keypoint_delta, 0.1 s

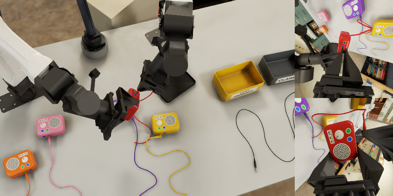R -39 857 408, 83 55 -2, 51 -76 39, 65. L -7 825 461, -52 76 -39, 86 44 -27, 7. Camera 1041, 1 89 46, 100 -1 0

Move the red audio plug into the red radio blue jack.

R500500500505493504495508496 L499501498494497502505503499
